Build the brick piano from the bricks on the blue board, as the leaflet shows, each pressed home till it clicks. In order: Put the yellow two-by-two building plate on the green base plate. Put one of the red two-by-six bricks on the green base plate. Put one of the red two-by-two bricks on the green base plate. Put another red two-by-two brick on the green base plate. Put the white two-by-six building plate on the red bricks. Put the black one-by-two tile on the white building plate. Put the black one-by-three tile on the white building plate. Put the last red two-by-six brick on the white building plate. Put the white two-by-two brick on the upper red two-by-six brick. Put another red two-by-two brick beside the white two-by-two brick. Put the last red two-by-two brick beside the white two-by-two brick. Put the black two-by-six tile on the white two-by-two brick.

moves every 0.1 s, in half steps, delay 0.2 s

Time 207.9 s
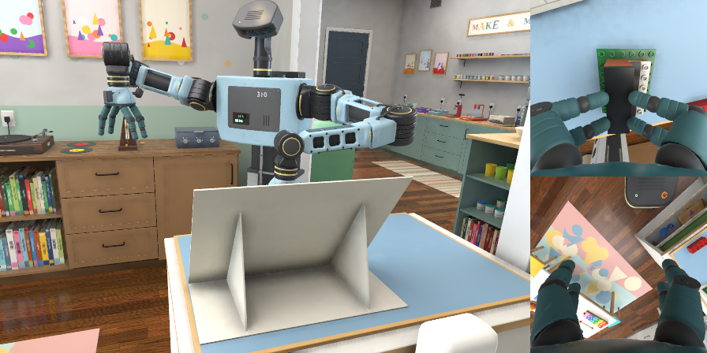C515 R395545525500600500591500458112t519434631i519566631m481566631r481434631e377503598 L512596477498600499400498496020t519518608i519482607m481482607r481518607e587530493

hold
hold
hold
L501504501
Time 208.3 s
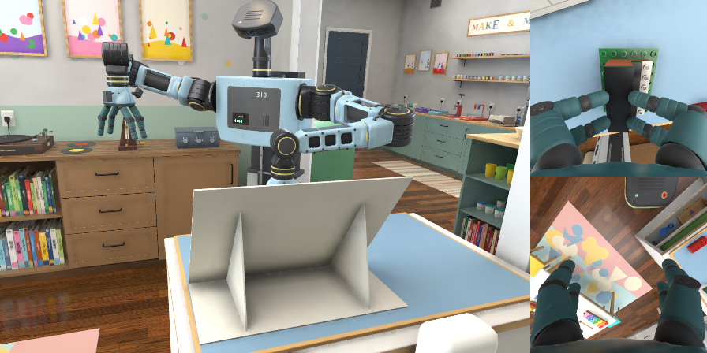C515 R395545525500600500591500458112t519434631i519566631m481566631r481434631e377503598 L513596477500600500400500496020t519518608i519482608m481482608r481518608e587530493

L501510501
L501514501
L501520501
L501526501
L503530503
L503530503501500490500
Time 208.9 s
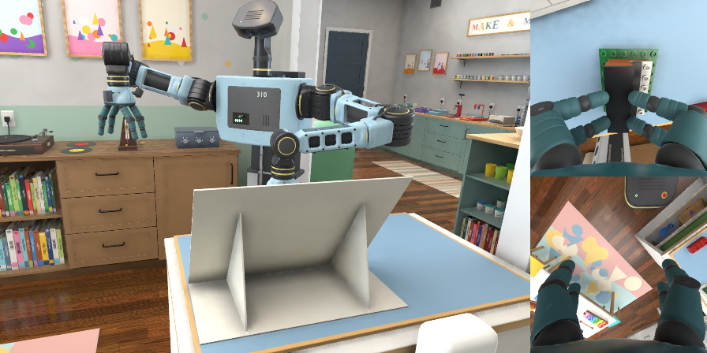C515 R395545525500600500591500458112t519434631i519566631m481566631r481434631e377502598 L513596477500600499400500496020t519518608i519482608m481482607r481518607e587530493

L503528503503500483500
L503528503501500484500
L504528501501500493500
L504528501502500513500
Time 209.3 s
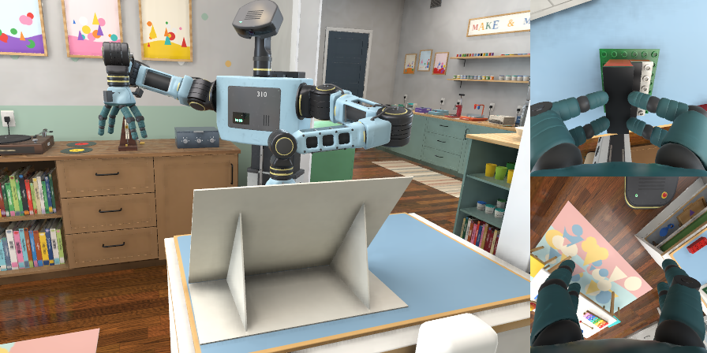C515 R395545525500600500591500458112t519434631i519566631m481566631r481434631e377503598 L512596477505600499400505496020t519517607i519481608m481481607r481517606e584531491

L506528503500500528500
L506528503502500527500
L504528501500500514500
L503528503493500496500e493500496
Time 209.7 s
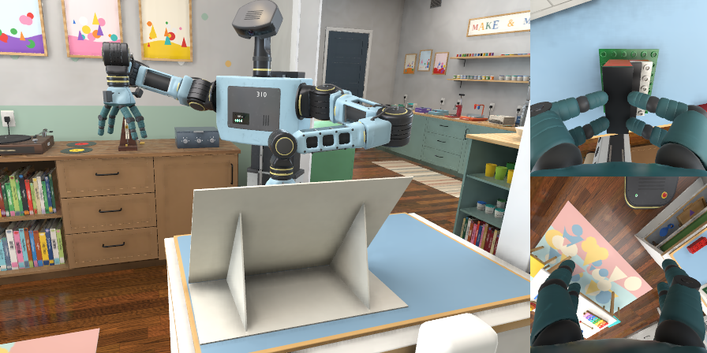C515 R395545525500600500591500458112t519434631i519566631m481566631r481434631e377503598 L512596477496600499400496496020t519518607i519481606m481482606r481518607e589530495

L501528501487498485500
L501528501487498485500
L501526501494500492500
L501520501506500497500
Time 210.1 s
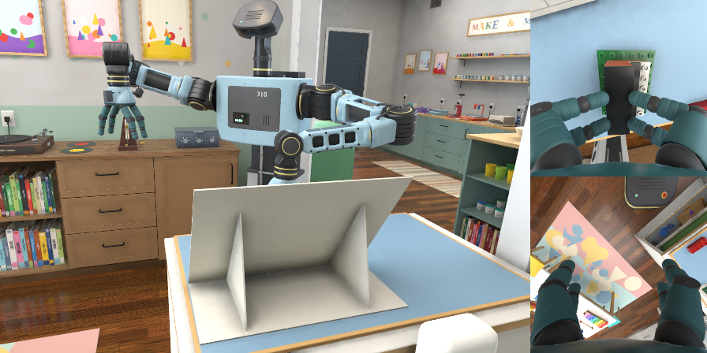C515 R395545525500600500591500458112t519434631i519566631m481566631r481434631e377502598 L513597477498600494400497496020t519518608i519482607m481482605r481519606e588529493

L503510503514500500500
L503504503513500498500
L503500503
L503500503
